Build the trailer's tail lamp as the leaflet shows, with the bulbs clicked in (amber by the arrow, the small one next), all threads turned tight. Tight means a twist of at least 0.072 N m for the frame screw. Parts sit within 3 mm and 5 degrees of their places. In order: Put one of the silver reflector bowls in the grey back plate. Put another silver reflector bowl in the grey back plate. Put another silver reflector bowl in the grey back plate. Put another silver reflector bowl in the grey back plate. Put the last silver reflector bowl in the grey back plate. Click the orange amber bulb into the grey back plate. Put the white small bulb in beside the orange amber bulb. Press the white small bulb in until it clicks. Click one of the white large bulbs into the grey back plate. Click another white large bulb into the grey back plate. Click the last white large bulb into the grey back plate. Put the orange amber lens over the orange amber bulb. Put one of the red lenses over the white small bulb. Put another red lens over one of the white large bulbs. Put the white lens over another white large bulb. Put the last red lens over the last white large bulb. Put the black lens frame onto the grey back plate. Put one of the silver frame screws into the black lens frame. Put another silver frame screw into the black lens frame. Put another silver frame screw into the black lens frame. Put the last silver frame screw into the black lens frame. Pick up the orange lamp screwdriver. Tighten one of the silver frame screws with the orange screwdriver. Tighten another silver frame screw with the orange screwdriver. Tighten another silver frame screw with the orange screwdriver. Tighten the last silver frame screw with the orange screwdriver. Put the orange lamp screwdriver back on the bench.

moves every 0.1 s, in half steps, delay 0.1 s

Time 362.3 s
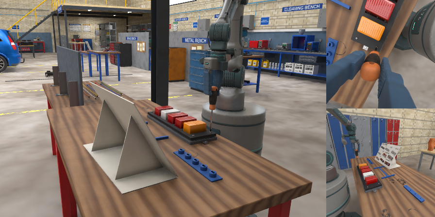C515 R554566535498600500589502546032e589454609

R507500482498626500500
R501500482498626500500
R497500482498626500500
R491500483498626500500
R487500486498626500500
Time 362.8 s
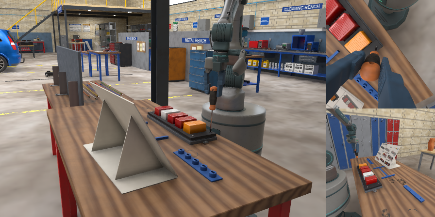C515 R555566530499600502575502433032e586454603

R484500491498626500500
R483500495498626502500
R481500498500626502500
R480500504500626502500
R479500508500628500500
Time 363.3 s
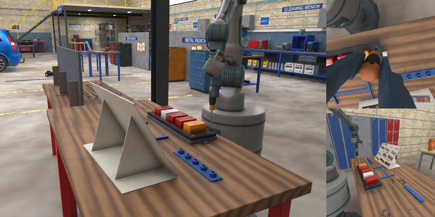C515 R551566527501600501485501401032e585454601

R482500514500628500500
R483502516502626500500
R487502519502626500500
R492500522502622500500
R496500521502600500500
